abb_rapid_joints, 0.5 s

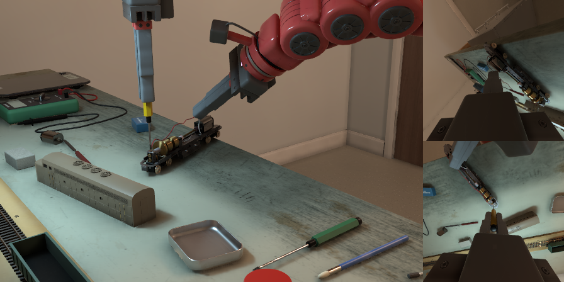R joints 48 29 -31 -3 -3 -26 -146, 654 -191 970, 0 0 -100, 34 94 0, 10. L joints -40 6 9 19 50 -19 -173, 527 -247 909, 23 -75 -62, 45 65 -61, 0. Torso joints 831. Camera 991 447 1140, -54 -78 -32, -82 58 -3
T_ROB_R: MoveAbsJ [47.8,28.9,-30.6,-2.7,-3.3,-25.8,-146.4], vmax, fine, tool0;
T_ROB_R: g_MoveTo 9.9;
T_ROB_L: MoveAbsJ [-40.3,6.4,8.8,19.5,50.1,-19.0,-172.6], vmax, fine, tool0;
T_ROB_L: g_MoveTo 0.0;
Set_torso [831.2];

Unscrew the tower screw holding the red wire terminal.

T_ROB_R: MoveAbsJ [48.5,29.0,-31.0,-2.5,-2.8,-26.1,-146.2], vmax, fine, tool0;
T_ROB_R: g_MoveTo 0.5;
T_ROB_L: MoveAbsJ [-40.4,6.5,8.8,19.3,49.9,-19.0,-172.6], vmax, fine, tool0;
T_ROB_L: g_MoveTo 0.4;
